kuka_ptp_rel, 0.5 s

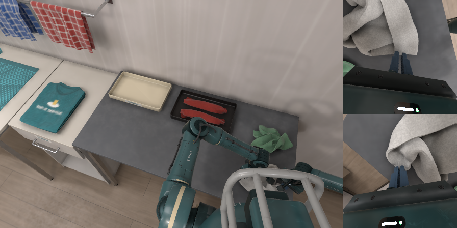R joints 93 45 -123 112 -101 61 -84, 389 -203 16, 0 -1 -100, 44 90 0, 3. L joints 89 6 -112 95 87 -68 -50, 385 -34 40, 1 0 -100, -65 76 -1, 8. Torso joints 450. Base. Camera -71 167 1122, 52 21 -83, 33 -94 -3

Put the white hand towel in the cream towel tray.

R: GRIP(0.0)
L: PTP_REL {A1 0.31, A2 1.02, A3 0.23, A4 1.56, A5 0.13, A6 -0.28, A7 1.93}
L: GRIP(27.7)
